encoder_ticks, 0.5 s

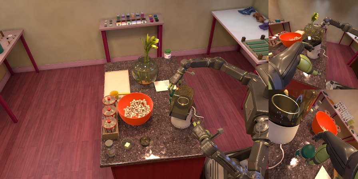R joints 97 35 -82 68 101 -67 -16, 617 -147 1111, 0 0 -100, 65 76 0, 80, tips 15 -1 124, 24 94 126, 7 94 125, -10 41 66, -21 39 60. L joints 44 71 -11 98 132 -84 4, 386 285 1205, -31 -66 -68, -78 59 -20, 85, tips 15 4 125, 24 -96 126, 7 -96 125, -10 -40 66, -22 -39 60. Torso joints 451. Base. Camera 512 1147 2267, 25 -71 -66, -96 -27 -7
3150,2441,1109,2827,3196,1287,1868,80,15,-1,124,24,94,126,7,94,125,-10,41,66,-21,39,60,2547,2853,1919,3159,3553,1091,2089,85,15,4,125,24,-96,126,7,-96,125,-10,-40,66,-22,-39,60,451,0,0,2048

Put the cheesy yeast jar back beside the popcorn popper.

3245,2527,1107,3065,3202,1247,2053,81,15,-2,124,24,95,126,7,94,125,-10,40,66,-21,39,60,2547,2852,1919,3159,3553,1091,2089,85,15,4,125,24,-96,126,7,-97,125,-10,-40,66,-22,-39,59,451,0,0,2048
